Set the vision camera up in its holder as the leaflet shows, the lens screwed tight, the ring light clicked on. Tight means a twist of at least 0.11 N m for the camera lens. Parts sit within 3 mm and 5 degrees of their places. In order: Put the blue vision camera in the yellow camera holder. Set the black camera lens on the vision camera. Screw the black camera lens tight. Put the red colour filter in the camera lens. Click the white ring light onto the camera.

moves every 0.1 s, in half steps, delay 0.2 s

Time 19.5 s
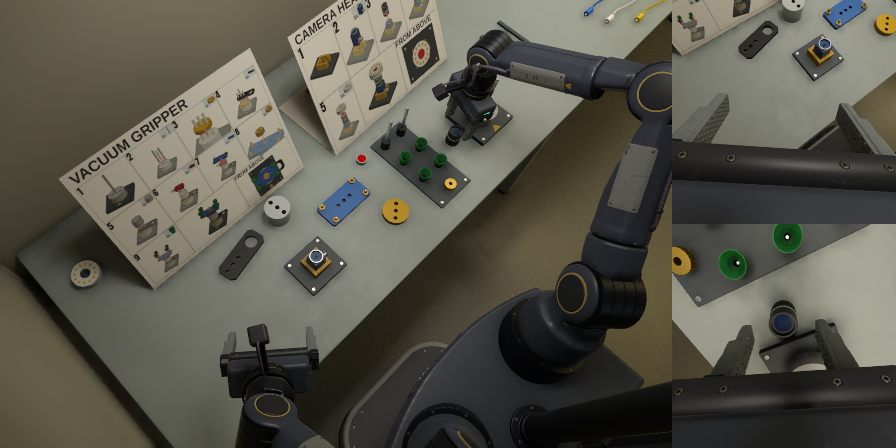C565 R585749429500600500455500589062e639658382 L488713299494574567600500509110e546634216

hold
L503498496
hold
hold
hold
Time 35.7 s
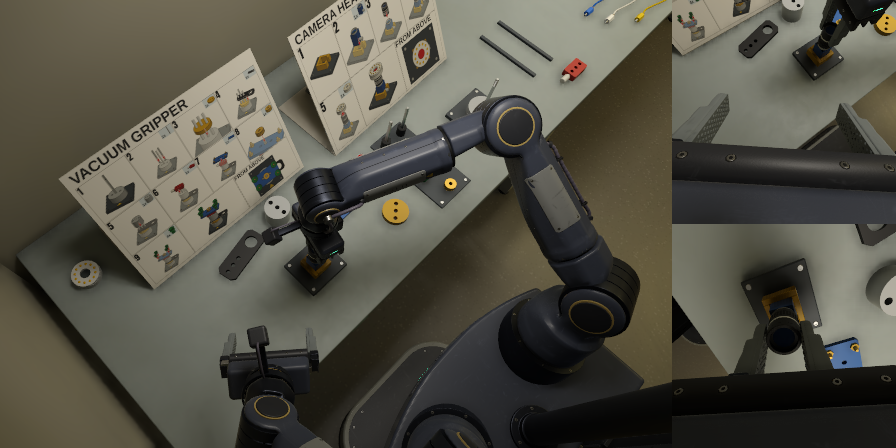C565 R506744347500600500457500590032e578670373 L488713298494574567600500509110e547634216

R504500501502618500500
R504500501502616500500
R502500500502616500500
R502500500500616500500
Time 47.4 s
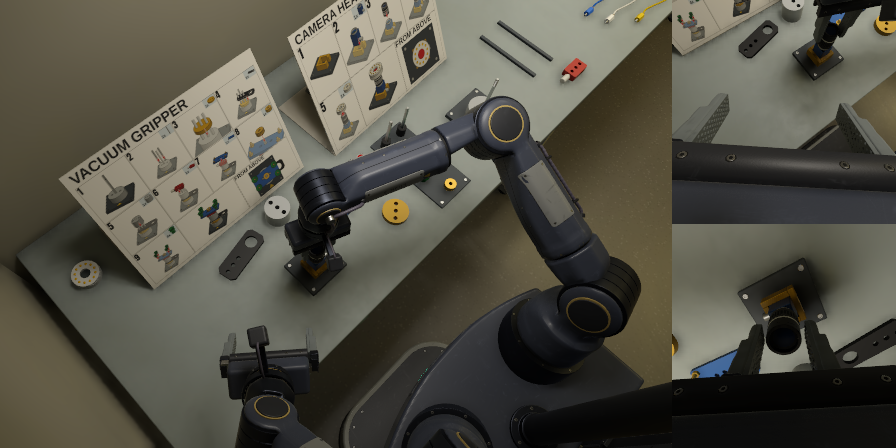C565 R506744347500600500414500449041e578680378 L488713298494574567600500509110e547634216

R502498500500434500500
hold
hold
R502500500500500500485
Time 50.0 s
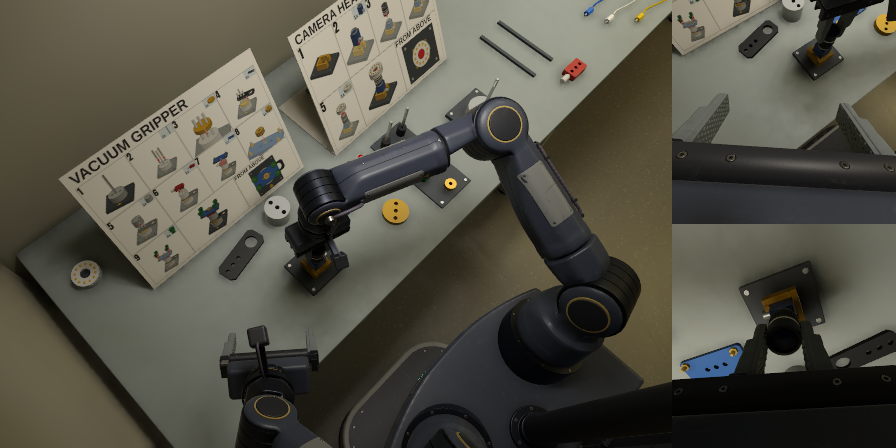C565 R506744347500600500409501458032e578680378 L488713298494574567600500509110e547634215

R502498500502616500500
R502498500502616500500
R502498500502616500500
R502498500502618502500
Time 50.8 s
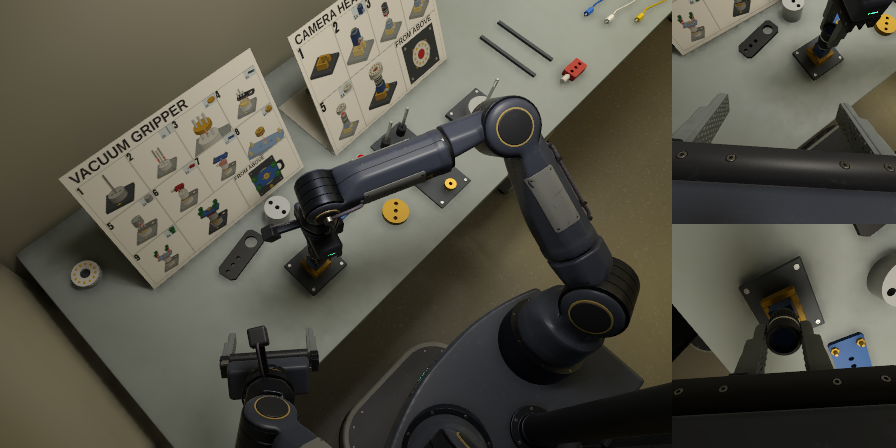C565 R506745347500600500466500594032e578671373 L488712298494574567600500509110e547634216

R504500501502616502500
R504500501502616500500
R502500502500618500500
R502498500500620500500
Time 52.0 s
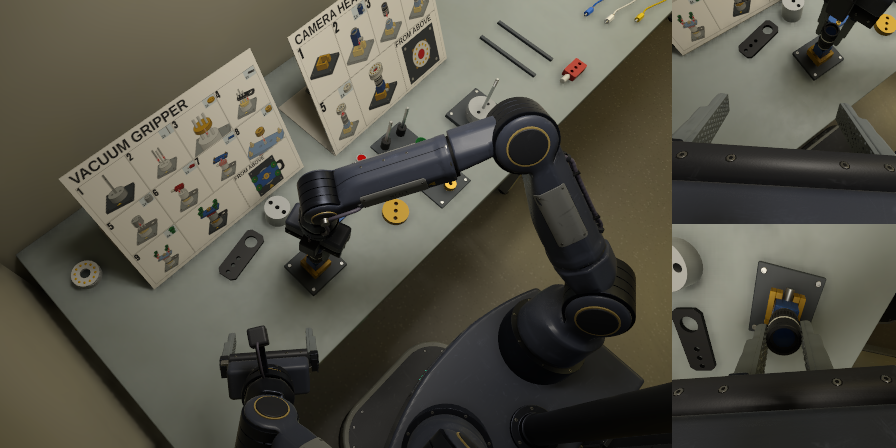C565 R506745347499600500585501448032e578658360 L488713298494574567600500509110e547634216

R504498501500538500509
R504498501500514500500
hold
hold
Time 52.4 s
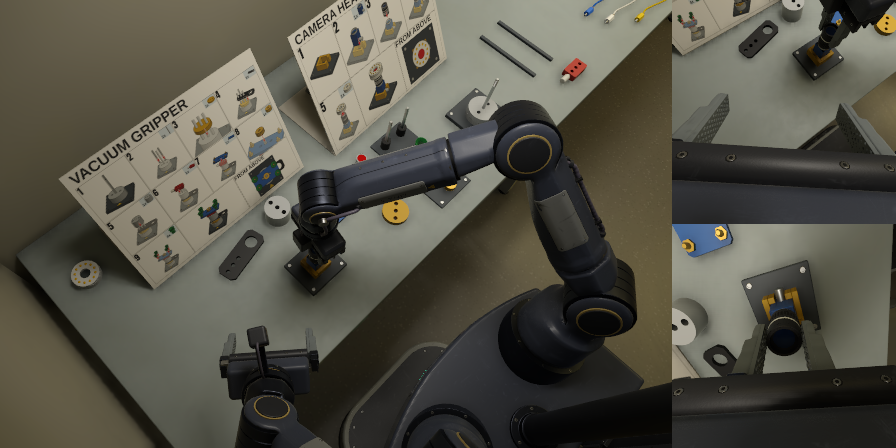C565 R506745347500600500556500417041e578655357 L488713298494574567600500509110e547634216

hold
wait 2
R502500500500464500500
R502500500500426500500
R502500500500400500500
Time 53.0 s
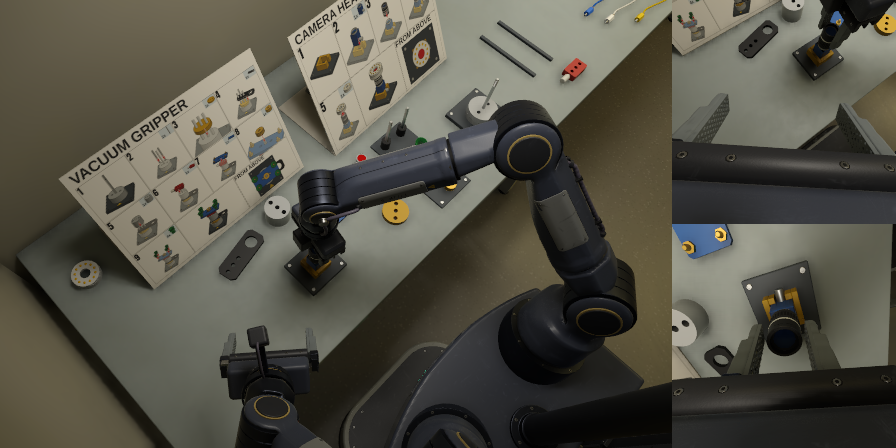C565 R506745347500600500556500417041e578655357 L488713298494574567600500509110e547634216

R502498498500390500500
R502498498500386500500
R502498500500384500500
R502498500500384500500
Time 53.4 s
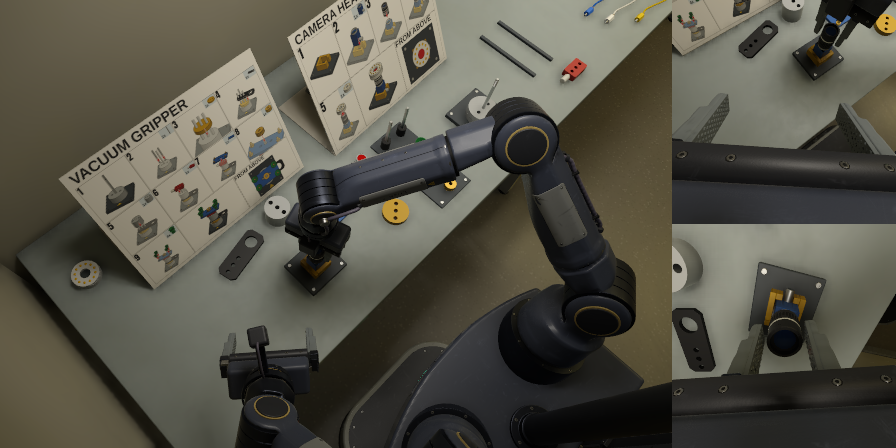C565 R506745347500600500594500466041e578659361 L488713298494574567600500509110e547634216

R502498500500382500500
R502500500500382500500
R502500500500382500500
R502498500500384500500
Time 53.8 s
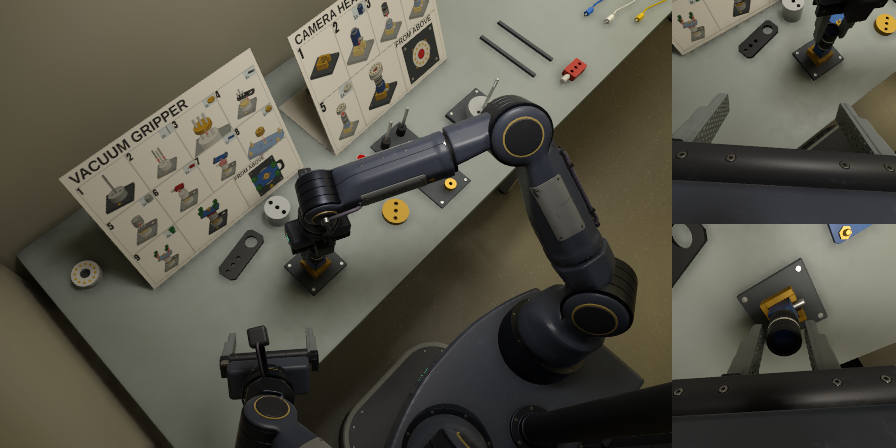C565 R506745347500600500589500546041e578663366 L488713298494574567600500509110e547634216

R504498499500384500500
R502500498500382500500
R502500500500380500500
R502498500498382500500
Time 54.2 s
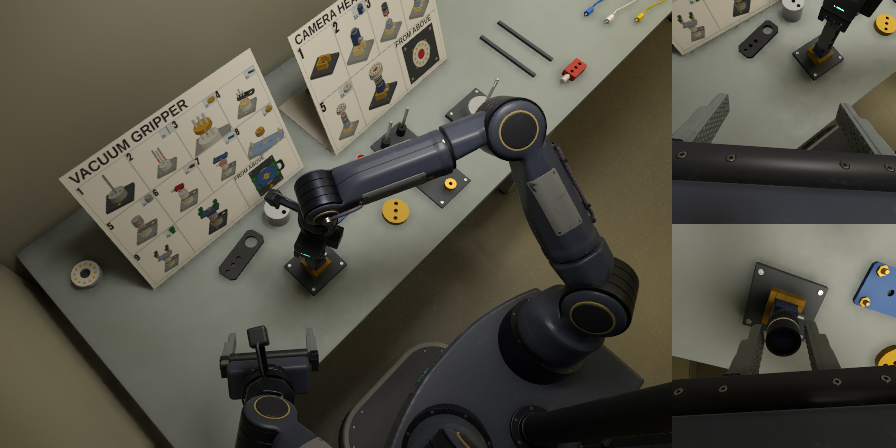C565 R506745347500600500526499597041e578667371 L488713298494574567600500509110e547634216

R504498501498382500500
R502498498500382500500
R502500498500384500500
R502500498500382500500
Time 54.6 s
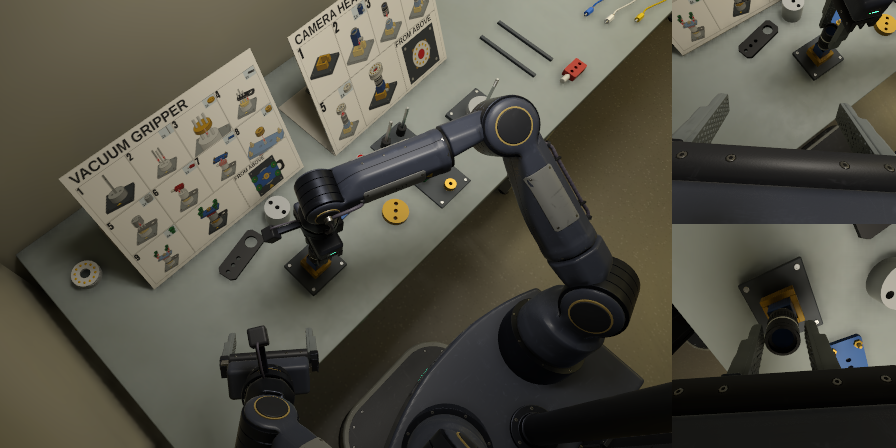C565 R506745347500600500445500583041e578672374 L488713298494574567600500509110e547634216

R502500500500380500500
R502498500500382500500
R502498500500382500500
R502500498500380500500
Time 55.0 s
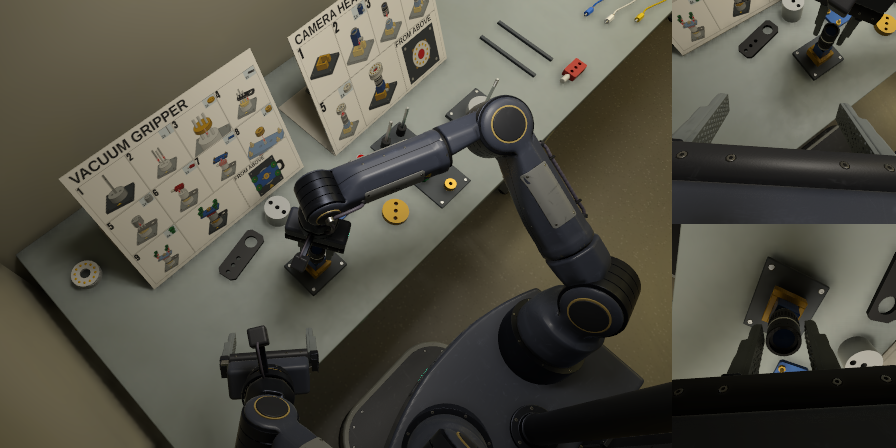C565 R506745347500600500401500515041e578677377 L488713298494574567600500509110e547634216

R502500498500382500500
R504498501500380500500
R504498501500384500500
R502498498500392500500
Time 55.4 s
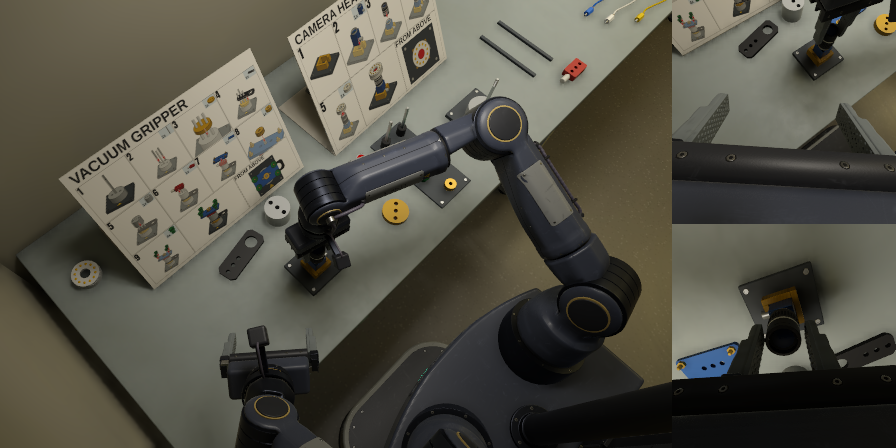C565 R506745347500600500422500437041e578681379 L488713298494574567600500509110e547634216

R502498498500408500500
R502500500500446500500
R502498500500478500500
hold
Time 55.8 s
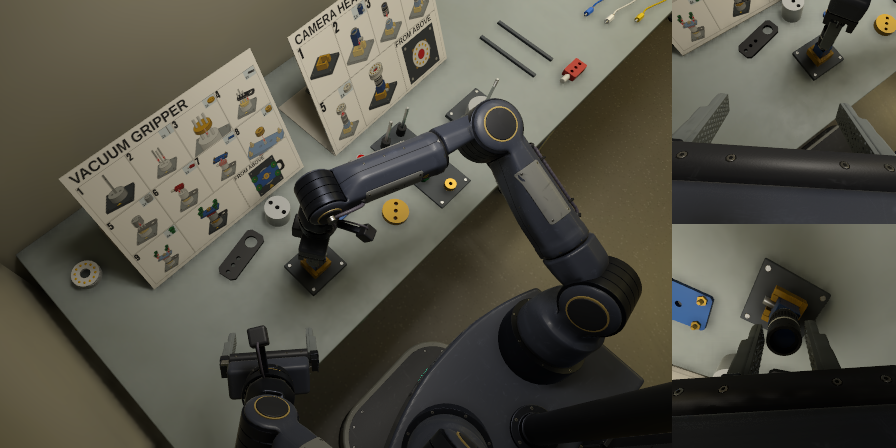C565 R506745347500600500486500401041e577685380 L488713298494574567600500509110e547634216

R502498498502500500485
hold
hold
hold
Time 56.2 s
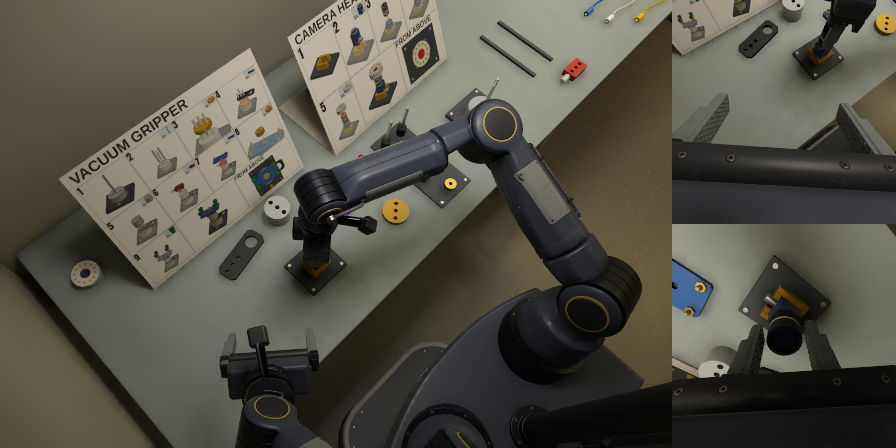C565 R506745347500600500496500400041e577685380 L488713298494574567600500509110e547634216

hold
hold
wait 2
R502498500500522500490
R502498500500548500500e500500500
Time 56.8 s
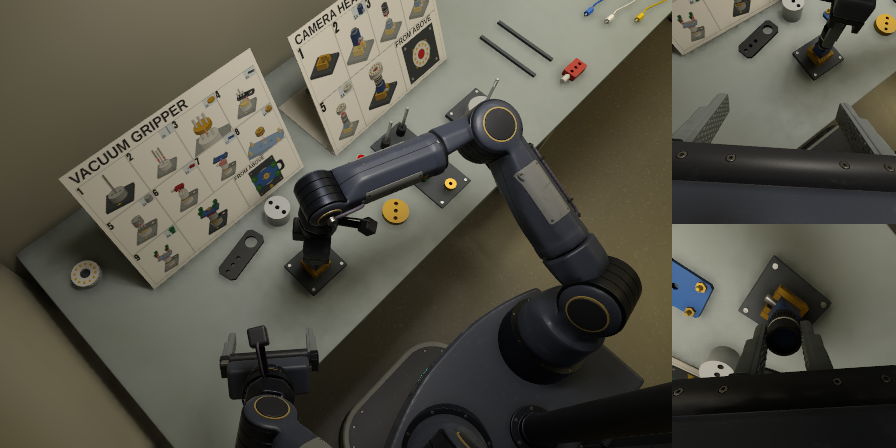C565 R506745347500600500496500400032e577685380 L488713298494574567600500509110e547634216

R502498500500578500500
R502498500500598500500
R502498500500610500500
R502498500500614500500
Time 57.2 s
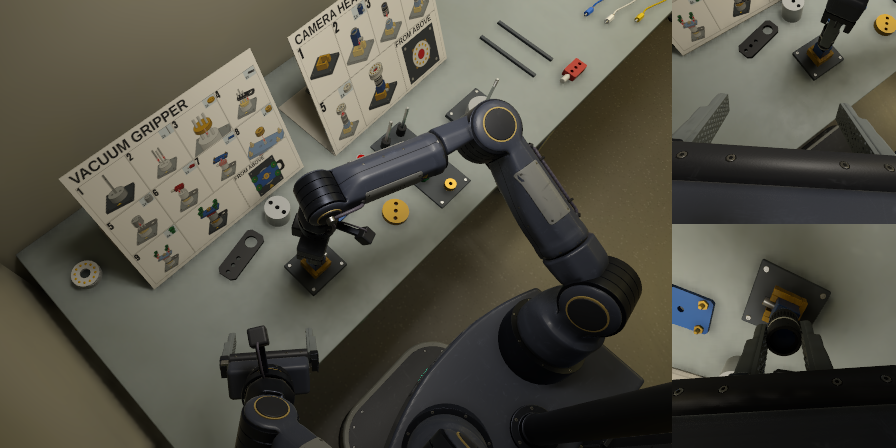C565 R506745347500600500466500406032e577684380 L488712298494574567600500509110e547634216

R502500500502612500500
R502500500502614500500
R502500500502614502500
R502500500500612502500
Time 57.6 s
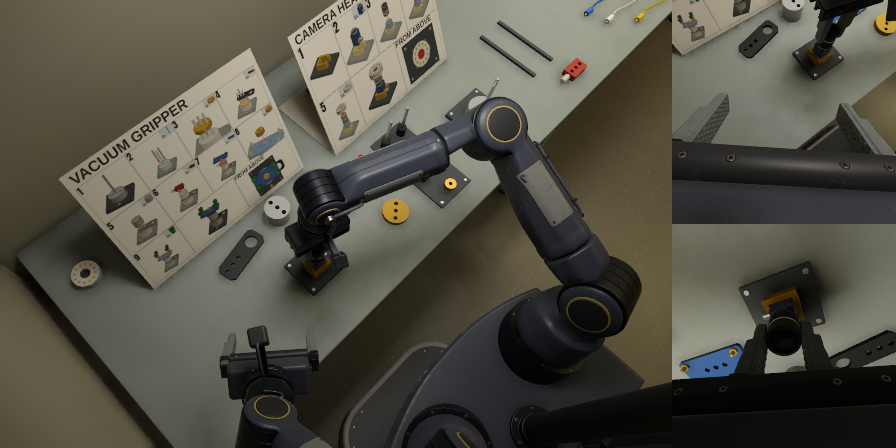C565 R506745347501600500410500457032e577680378 L488713298494574567600500509110e547634216

R502500500502612500500
R502500500502612500500
R502500500502616500500e502484490
R502500500502612502500
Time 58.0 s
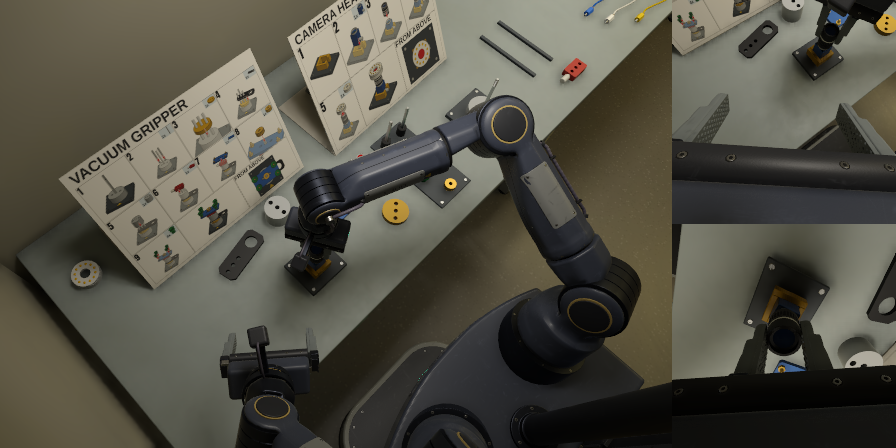C565 R506745347500600500406500534032e578676376 L488713298494574567600500509110e547634216

R502500500502614500500
R502500500502612500500
R502500500502612500500
R504500501502612500500
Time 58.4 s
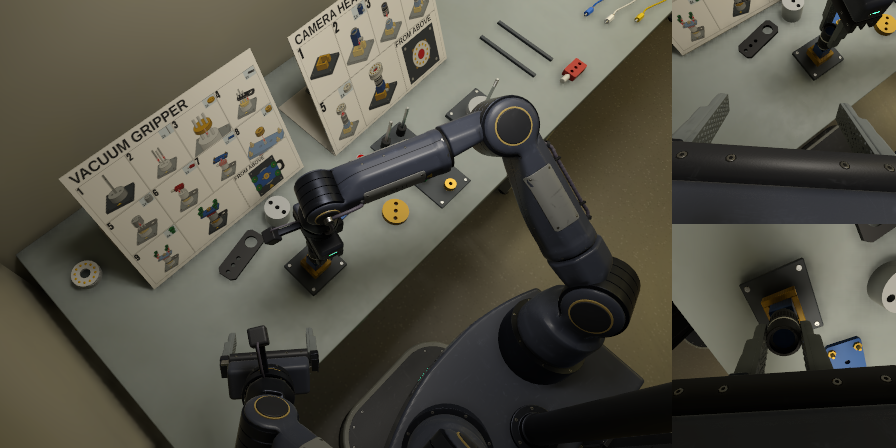C565 R506745347500600500461500592032e578672374 L488713298494574567600500509110e547634216

R504500501502614500500
R502500500502610500500
R502500500502590500500
R502500500502572500500
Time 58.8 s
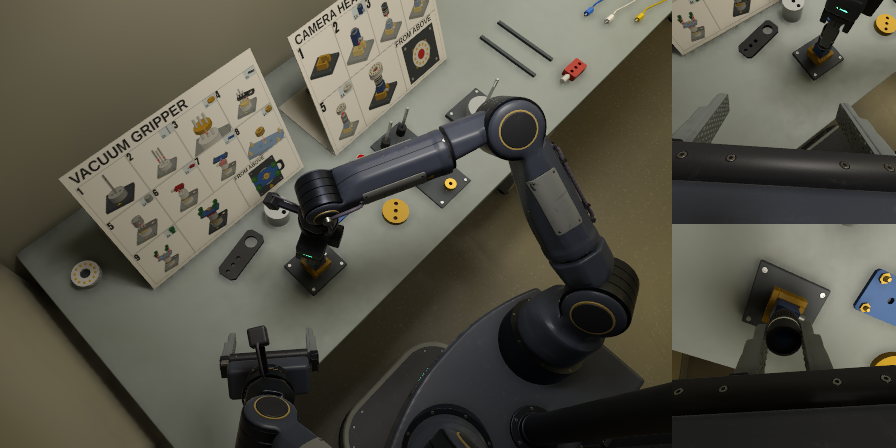C565 R506745347500600500538500593032e578667370 L488713298494574567600500509110e547634216

R504500501500558500500
R504500501500556500500
R504500501502556500500
R502500500502558498500
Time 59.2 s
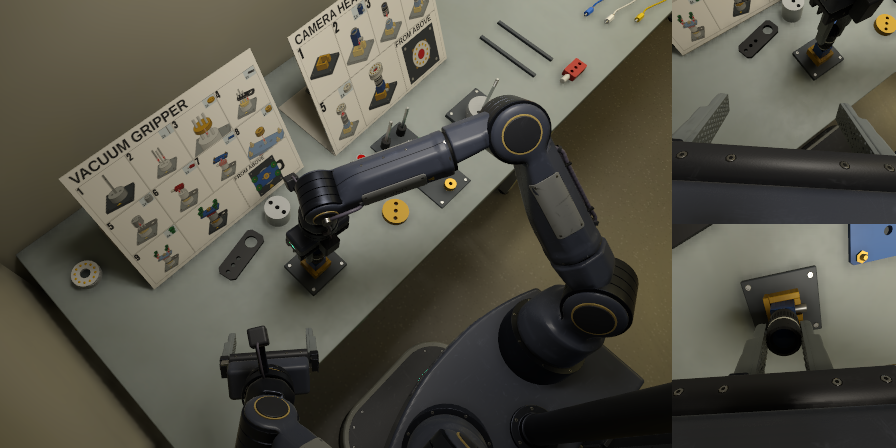C565 R506745347500600500580500559032e578664367 L488713298494574567600500509110e547634216

R502500500500558498500
R502500500500554500500
R504500501500534500500
hold
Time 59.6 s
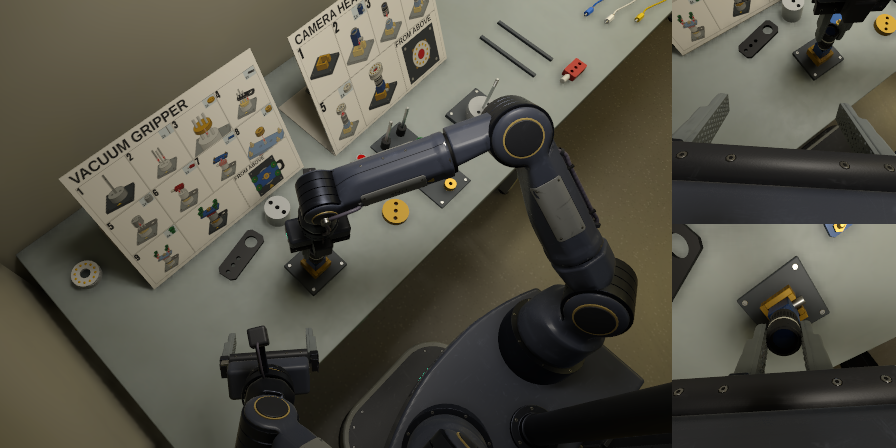C565 R506745347500600500597500523032e578662365 L488713298494574567600500509110e547634216

R502498500500506500500
hold
hold
R502498500500502500514
hold
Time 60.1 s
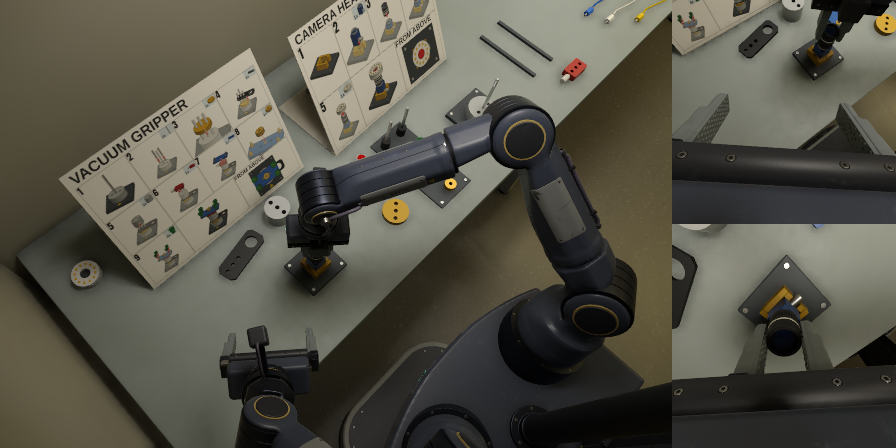C565 R506745347500600500600500509032e578661364 L488713298494574567600500509110e547634216

hold
hold
hold
hold
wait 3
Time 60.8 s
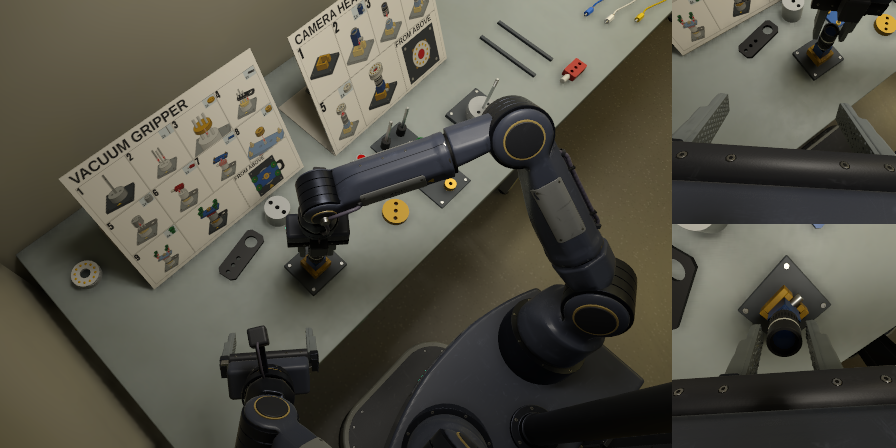C565 R506745347500600500600500509046e578661364 L488713298494574567600500509110e547634216

hold
R504500499500476500500
R504500499500448500500
R504500499500416500500
R502498500500394500500
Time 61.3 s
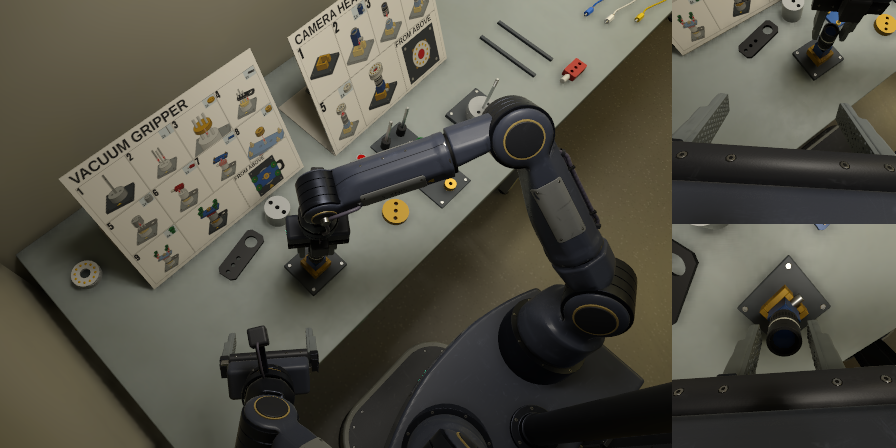C565 R506745347500600500598500519046e578661364 L488713298494574567600500509110e547634216

R502500500500384500500
R502500500500382500500
R502498498500380500500
R502498498500380500500
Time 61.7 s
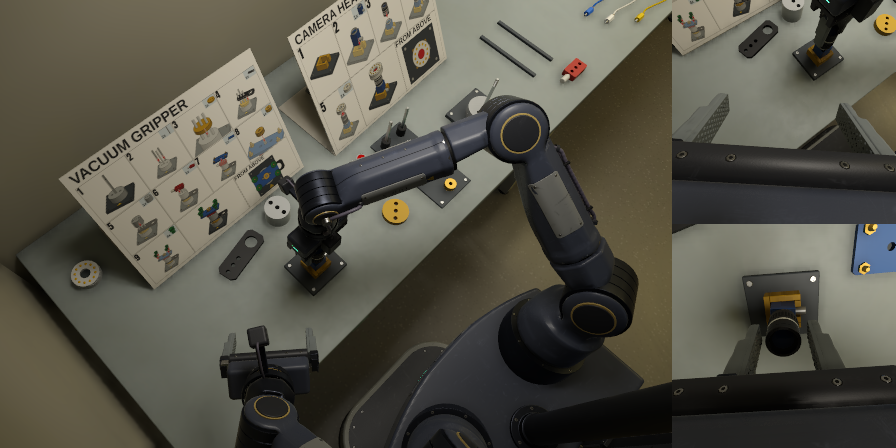C565 R506745347500600500561500579046e578665368 L488713298494574567600500509110e547634216

R502498500500382500500
R502500500498380500500
R502500498498384500500
R502498500500382500500
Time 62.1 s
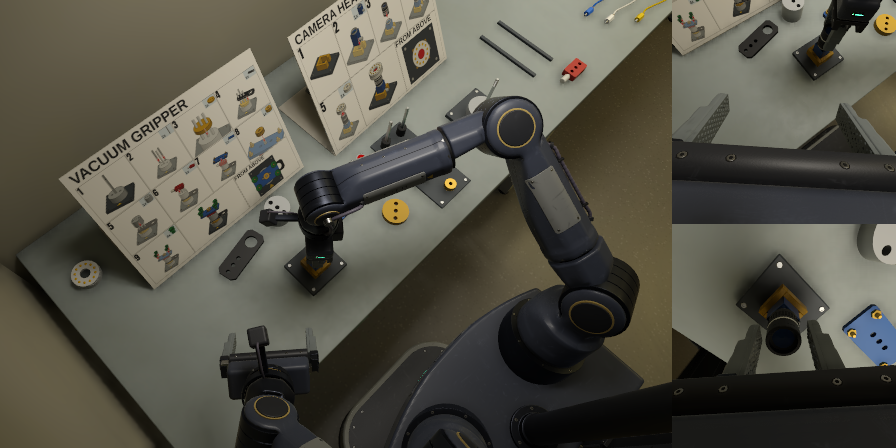C565 R506745347500600501482499598046e578669372 L488713298494574567600500509110e547634216

R502498498500384500500
R502498500500384500500
R502500500500400500500
R504496501500426500500
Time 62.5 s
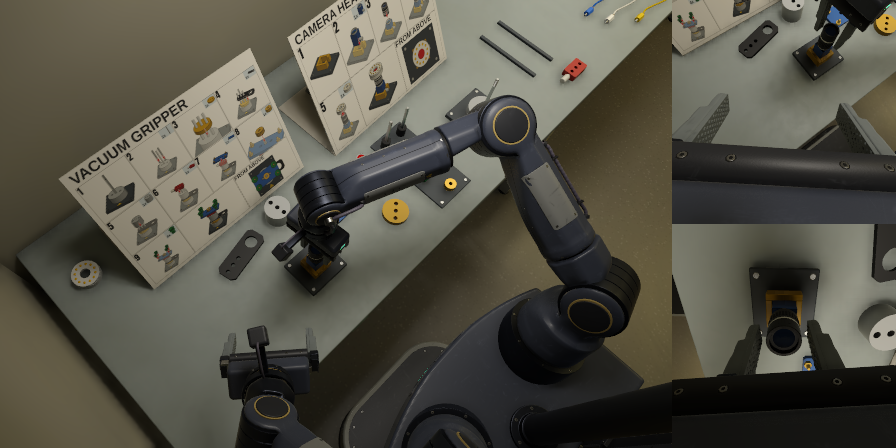C565 R506745347500600500415500553046e578674375 L488713298494574567600500509110e547634216

R506474501500460500500
R512450502498490500500 L505500505500500500460
R526444505491512502500 L513508527500502500460
R539456511485526503500 L524518555502504500460
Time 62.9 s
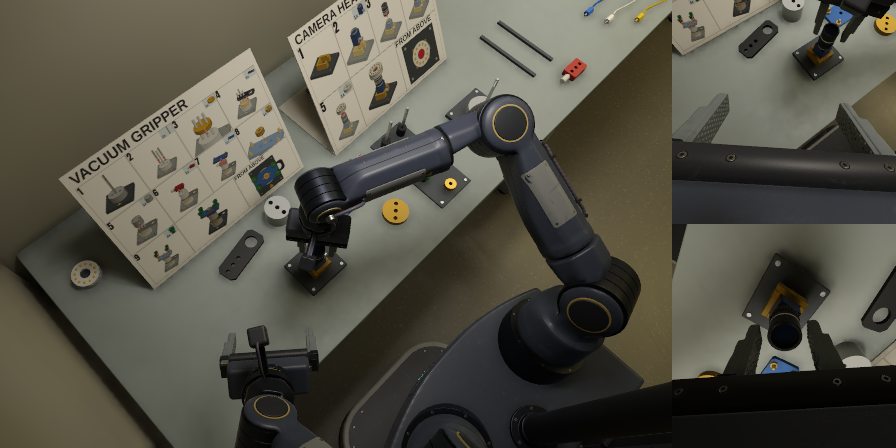C565 R506742348500600500401500512046e578676377 L488713298494574567600500509110e547634216

R548466515481532505500 L534528580502504500500
R550468515481534505500 L538532592504504501460
R550468515480534507500 L541534597504506501462
R548468515482534507500 L543534599504506501500
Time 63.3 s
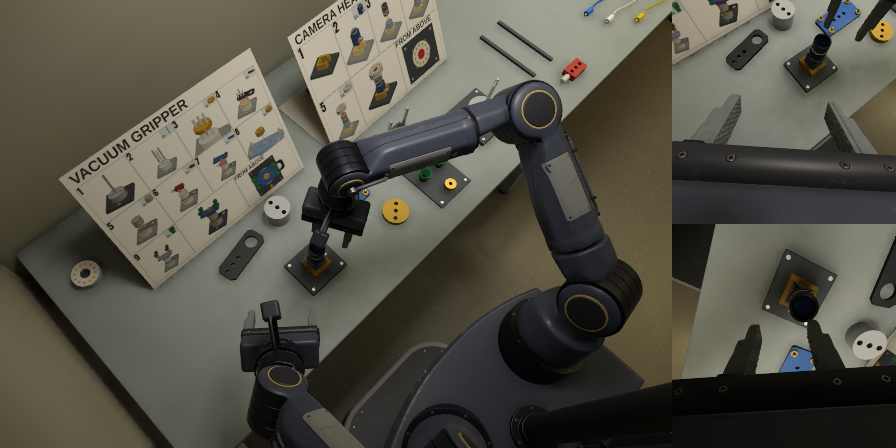C565 R514733350496599490404499529046e588672381 L493717310496574567600500507078e541633220

R550468517482534509500 L541534599504506501500
R550466515482534509500 L539534597
R552462518484534511500e592484511 L539534597504504501500
R554460518484534511500 L541532599504506501500
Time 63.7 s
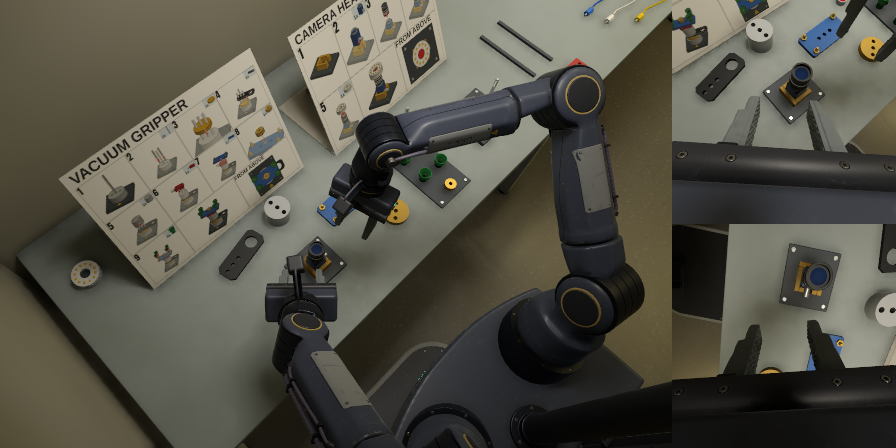C565 R524727353487597480414499551046e604667386 L500724331499572569600500502048e530633233

R553460520486534512500 L539532599504506501500
R551462520485534514500 L539532599504506501500
R553462520487534514500 L541534599504506501500
R553464522487534514500 L539532599504506501500
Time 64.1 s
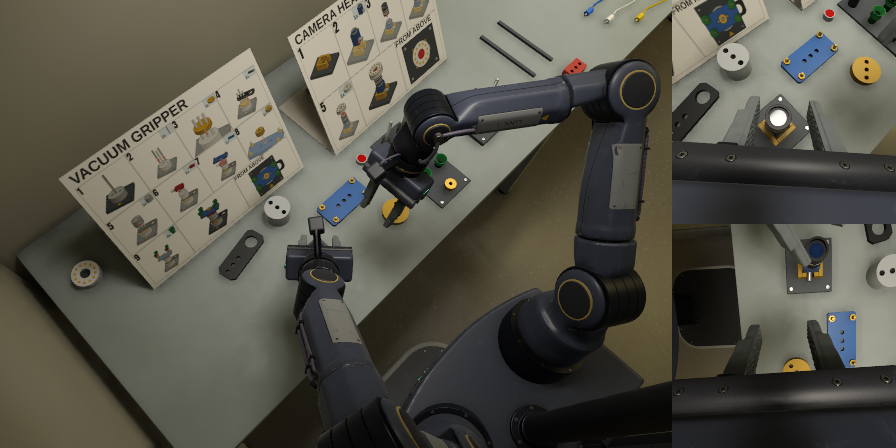C565 R534719357474593474429499570046e624663386 L508732351501571570600500499048e520636251

R553468522489534516500e600498476 L539532599504504501500
R551474522489532516500e597514481 L537532596504504501500
R549484521489532516500e593524483 L539532599504506499500
R547492521491534517500e589528480 L537532598504506499500
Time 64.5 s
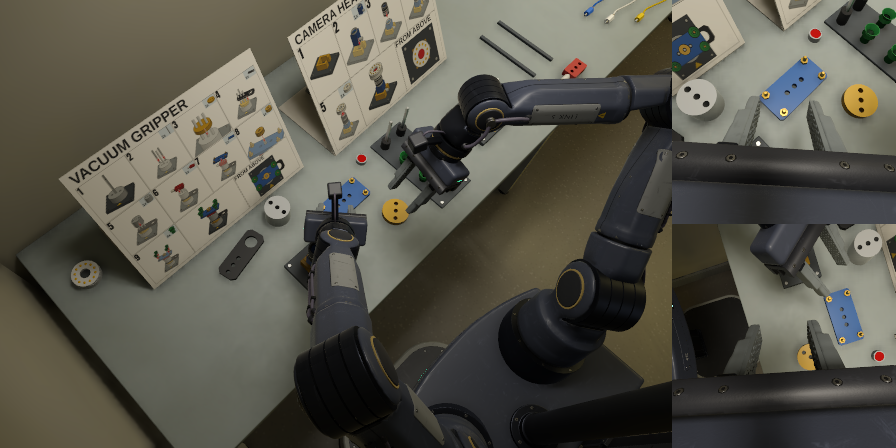C565 R545712362457587475448499585046e645659381 L516739371504570572600500495048e514643270

R545500521493534517500 L537532598504506501500
R543506520495532517500 L537532598504504501500
R536512517495528515500 L537532596504504501500
R528514513498522512500 L536532594504504501500
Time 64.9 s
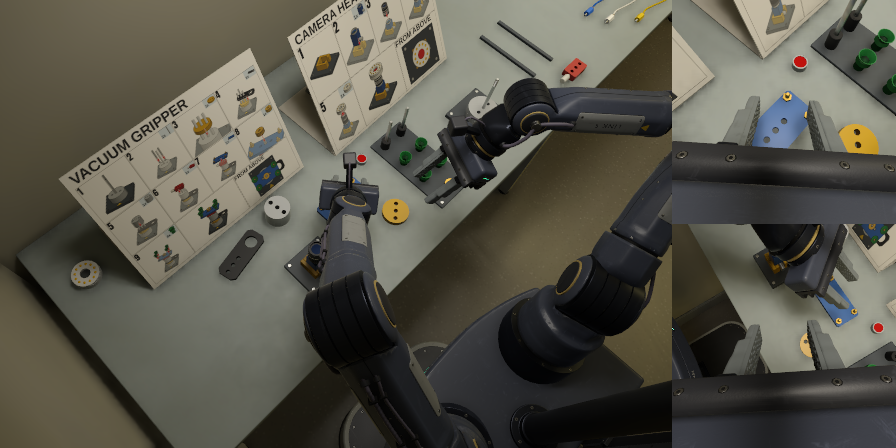C565 R554711367442579482470500595046e664664376 L524746392507568573600500491048e515652289

R517508507499512508500 L530526581504506501500
L522518559
R501500496500500500500 L510508534
hold
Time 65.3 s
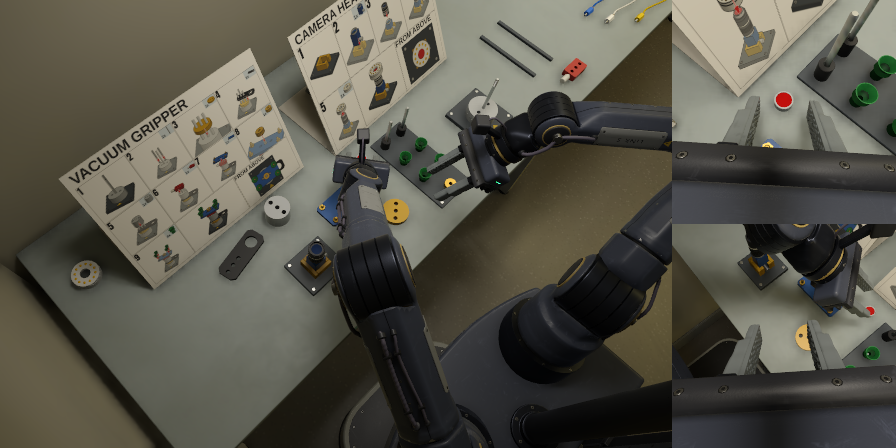C565 R559713370434574488482500598046e675667370 L531753409509567573599500487048e524661305

L498496500502500500500
hold
hold
hold
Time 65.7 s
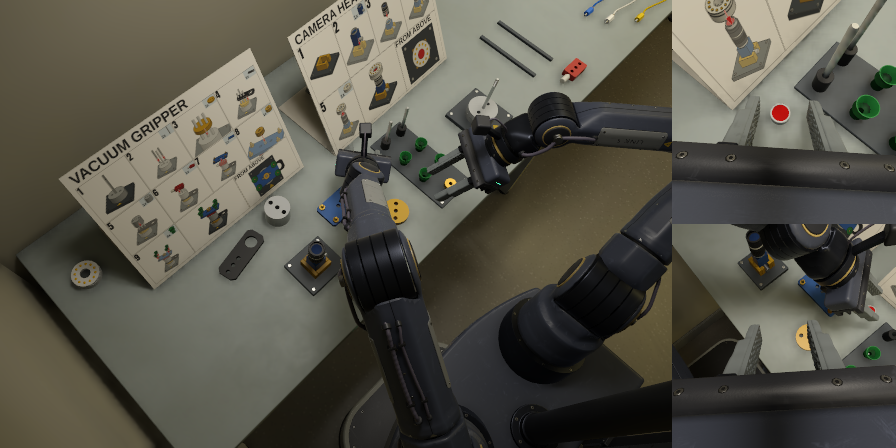C565 R559713370434574488482500598046e676667370 L531754412510567574599500487048e526664309

hold
R499498496
R497498495 L499498496
hold
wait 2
